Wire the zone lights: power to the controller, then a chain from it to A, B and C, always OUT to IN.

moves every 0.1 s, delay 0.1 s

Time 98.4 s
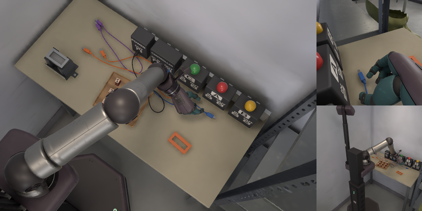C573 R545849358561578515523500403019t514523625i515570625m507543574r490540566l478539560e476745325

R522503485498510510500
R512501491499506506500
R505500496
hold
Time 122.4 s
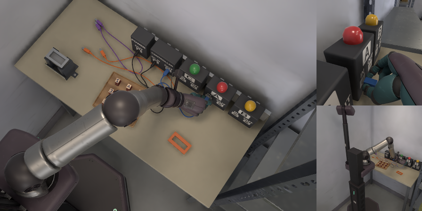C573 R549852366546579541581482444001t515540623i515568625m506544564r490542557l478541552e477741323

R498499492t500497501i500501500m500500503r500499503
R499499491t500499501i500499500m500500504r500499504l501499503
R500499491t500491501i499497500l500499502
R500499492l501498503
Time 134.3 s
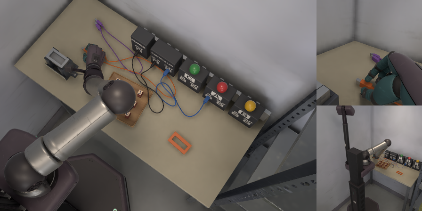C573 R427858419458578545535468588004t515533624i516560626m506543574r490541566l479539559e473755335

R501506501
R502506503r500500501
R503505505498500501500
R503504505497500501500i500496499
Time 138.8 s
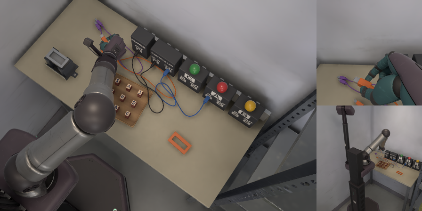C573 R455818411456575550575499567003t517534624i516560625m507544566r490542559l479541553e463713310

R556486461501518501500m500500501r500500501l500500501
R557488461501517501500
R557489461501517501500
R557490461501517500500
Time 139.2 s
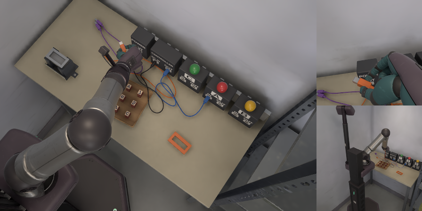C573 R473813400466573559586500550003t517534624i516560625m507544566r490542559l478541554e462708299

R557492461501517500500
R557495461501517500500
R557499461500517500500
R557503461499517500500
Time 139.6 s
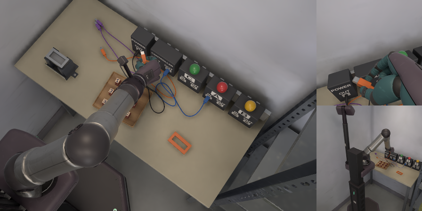C573 R492810388477572565594500533003t517534624i516560625m507544566r490542559l478541554e462706290

R556506462499516500500
R557508462499516499500
R557509462499516499500
R557509462498516499500
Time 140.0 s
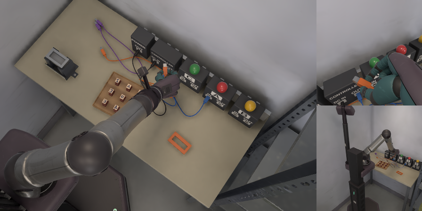C573 R511812376490573568599500515003t517534624i516560625m507544566r490542559l478541554e463707286

R556510463498517500500
R553514464497518500500
R549520467497518500500t500505499i500495498l501500500
R544530471495520500500
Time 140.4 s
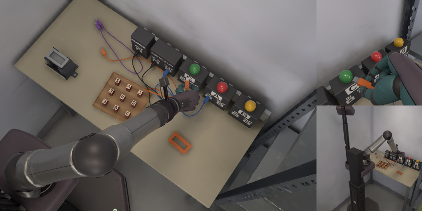C573 R531815364502574567600500497003t517534624i516560625m507544566r490542559l478541554e466710287

R540538474494522501500t500506498i500494498r500500499
R535547477492523501500t501507498i501493498m500500499l500500499
R531552480492524502500t500508498i501492498m500501498r500501498l500501498e503533574
R528553483492523502500t500509497i501490497r500501498e501539576
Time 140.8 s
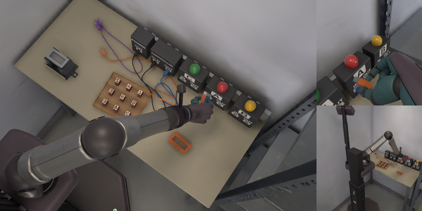C573 R545827355516578561597501474003t517534624i516560625m507544566r490542559l478541554e470716300

R525550488493521502500t501510497m500501498r500501498l500501498
R520541493494516501500m500500498
R514533498496511501500i502490496r500500499
R509523501t500510497
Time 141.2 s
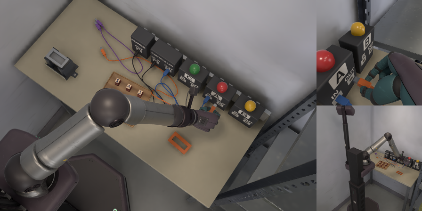C573 R555844350527583550588500452003t518534624i516560625m507545564r490543557l478542551e470728321

R505515502499503500500t500508497i501492497
Rt499505499i500495499
R500504500499501500500t499504499i500496499m500500502r500500501l501499501
Rr500499502l501499502
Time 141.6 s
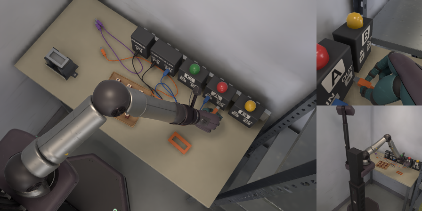C573 R557850350529584547585500448003t518534624i516560625m507545563r490543556l478542551e470735328

Rt500504499m500499503
Rr500499502
hold
hold
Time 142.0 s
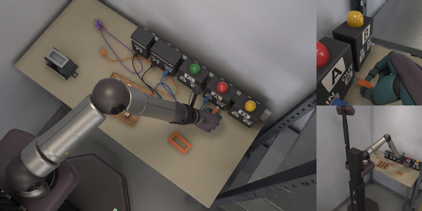C573 R557851350529584546585500447003t517534624i516560625m507544566r490542559l479541553e469736330

hold
R500499500499499500500
R502498502497498500500
R503498504495496500500
R504498507494495500500
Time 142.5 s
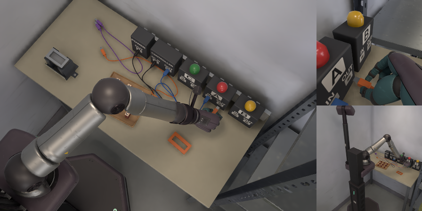C573 R558851351528585545585499448003t517534624i516560625m507544566r490542559l479541553e469736330

R504499507495496501500
R504499506
R503499504
R502499502
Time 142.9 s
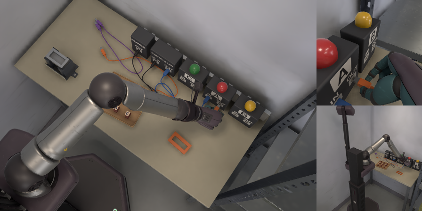C573 R559851353526587542588497452003t517534624i516560625m507544566r490542559l479541553e467738335

hold
hold
hold
hold
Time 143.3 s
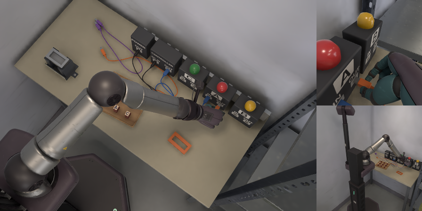C573 R560851353526587541588497452003t517534624i516560625m507544566r490542559l479541553e466739336

hold
hold
R499499501t501506498i501494498m500500501l500499501
R499500502t501513496i502488496
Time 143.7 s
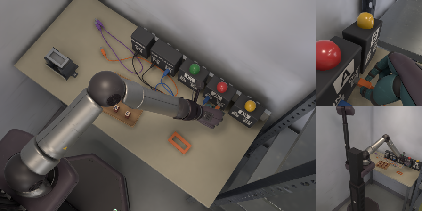C573 R560851353526587541588497452003t517534624i516560625m507544566r490542559l479541553e466739336

R499500505t502520493i503481493m500501499r500501499l500500499
R500500506r500501498
R500500508t502523491i504477490m500501498
R501500509t503526488i505473487m500501498r500501498l500501499
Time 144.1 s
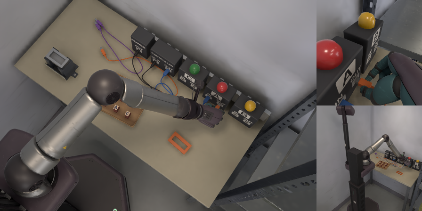C573 R560851354526587541588497452002t517535624i516560625m507545565r490542558l478541552e465740338

R501499510t504530486i506469484l500501499
R500499510t504533483i505465480
Rt505536480i508462477m500500499
Rt506538479i509461476
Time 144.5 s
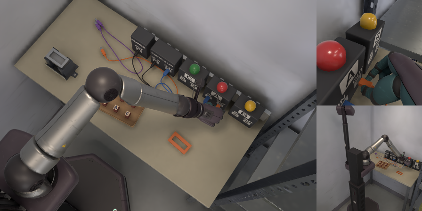C573 R560851355526588541587497451001t517536624i516560625m507545563r490543557l478542551e464741340

hold
hold
R500501507
R501501508
R501501510
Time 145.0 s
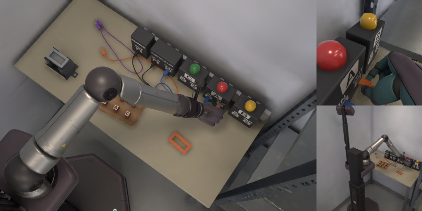C573 R560851355526588541587497451001t517537624i516560625m507545563r490543556l478542551e463741341

R501501512
R501501514
R501501516t505538478
R501501515
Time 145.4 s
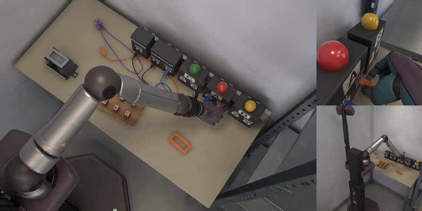C573 R561851356526588541587497451000t517538623i515561625m507545563r490543556l478542551e463743342

R500500514
hold
hold
hold
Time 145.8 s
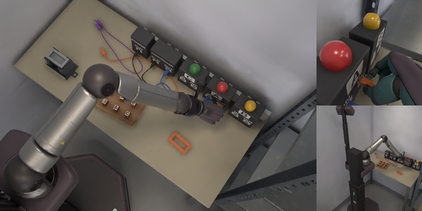C573 R561851357526588540587497451000t514540622i515563625m507545563r490543556l478542551e461744344

R500500508
R500500504
R501499500
R501499497
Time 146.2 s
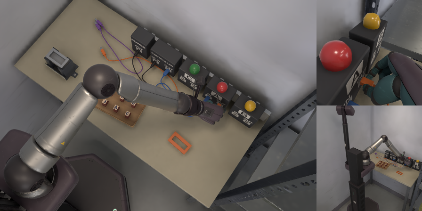C573 R561851357526588540587497451000t515540622i515563625m507545563r490543556l478542551e462744344

R500499497
hold
R500498500
R501498501t503528486i506467485
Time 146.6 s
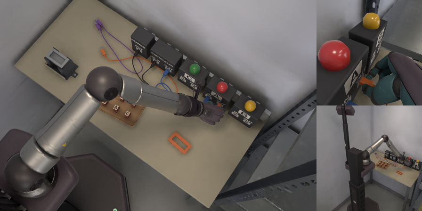C573 R561851357526587541588497452000t516539623i515563625m507545563r490543556l478542551e464742341

R502499502t501510496i502488496
Rt500499500i500501500
R501499501t500498500i499504500
Rt501497500i500506500
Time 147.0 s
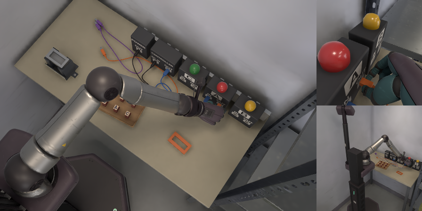C573 R561851357526587541588497452003t515536623i515563625m507545563r490543556l478542551e464742341

Rt501491500i500507500m500499505r500500503l501498502
Rt500489501i500503500m499499506r500498506l500499503
Rt499493501i500499500m499500506r500499504l501498506
Rm499500506r500497504
